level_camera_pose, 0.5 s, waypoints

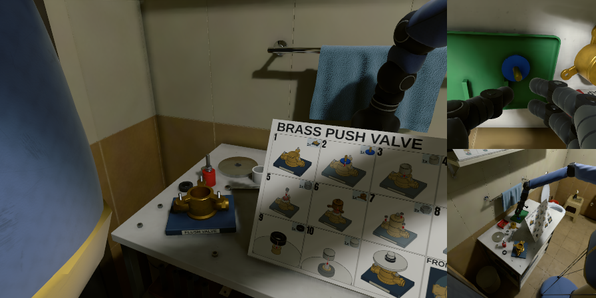R 358 393 722, -9 97 25, -93 -17 32, 19, tips 0 -22 176, 15 19 178, -15 20 178. Camera 1276, -2 42 91, 100 4 0
R589598430491597525407483532019t500500500i500500500m500500500

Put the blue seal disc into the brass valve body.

R589607430491597524407483532019
